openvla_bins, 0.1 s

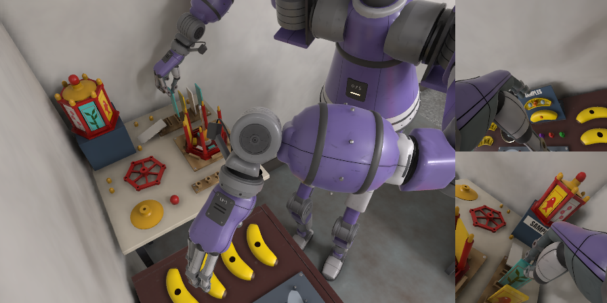R -196 -208 1122, 1 69 72, -87 36 -33, 0, tips 15 40 124, 24 52 125, 5 53 125, -10 41 64. L -18 163 552, 9 66 75, 61 -63 48, 96, tips 15 12 123, 21 -106 124, 4 -106 125, -13 -107 122. Base. Camera 1632, -8 -66 -75

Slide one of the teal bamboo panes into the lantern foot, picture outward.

128 128 123 126 122 120 0 128 128 128 128 127 128 127 127 128 128 128 127 128 128 128 128 128 128 255 128 128 128 128 128 128 128 128 128 128 128 128 128 128 128
